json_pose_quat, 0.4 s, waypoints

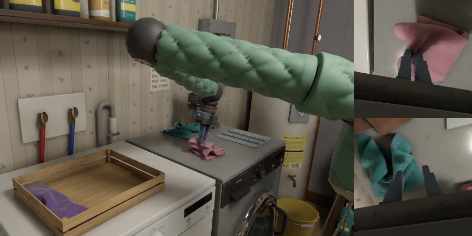R 850 -140 102, 0 0 -100, -100 -1 0, 35. L 665 67 69, 0 23 -97, 1 -97 -23, 8. Base. Camera 36 944 449, 64 -72 -26, -74 -67 4
{"right": {"position": [0.850, -0.140, 0.102], "rotation": [0.001, -0.710, 0.704, -0.002], "gripper": 0.035}, "left": {"position": [0.665, 0.067, 0.069], "rotation": [0.116, -0.993, -0.004, -0.001], "gripper": 0.008}, "base": [0.000, 0.000, 0.000]}

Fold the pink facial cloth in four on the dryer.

{"left": {"position": [0.665, 0.061, 0.052], "rotation": [0.097, -0.995, -0.004, 0.000], "gripper": 0.006}}
